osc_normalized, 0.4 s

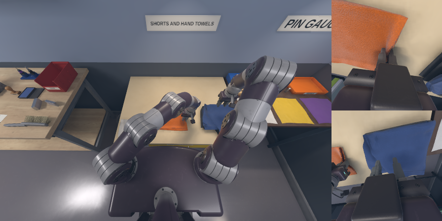R 451 -388 969, 7 -4 -100, 1 -100 4, 34. L 419 -149 817, 1 13 -99, -4 -99 -13, 9. Base. Head 0 58. Camera 12 -3 1596, 53 0 -85, 0 -100 0

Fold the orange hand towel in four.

[0.000, 0.000, 0.000, 0.000, 0.000, 0.000, 0.27, 0.000, 0.142, 0.196, -0.029, 0.013, 0.012, 0.89, 0.000, 0.000, 0.000, 0.000, 0.000]
